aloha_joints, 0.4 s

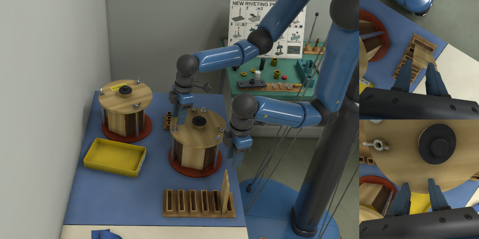R joints -38 34 61 1 -89 9, 531 139 198, 7 7 -99, -49 87 3, 37. L joints 27 -11 124 0 -113 0, 327 340 217, 0 0 -100, -44 90 0, 30. Torso joints 828. Base. Camera 449 1274 1149, 5 -76 -64, -99 -11 5
[0.463, -0.186, 2.162, -0.001, -1.973, -0.002, 0.32, -0.661, 0.588, 1.068, 0.010, -1.555, 0.156, 0.39, 0.828, 0.000, 0.000, 0.000]

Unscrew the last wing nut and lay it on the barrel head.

[0.467, -0.182, 2.158, -0.001, -1.973, -0.006, 0.32, -0.638, 0.744, 0.787, 0.009, -1.431, 0.133, 0.39, 0.828, 0.000, 0.000, 0.000]
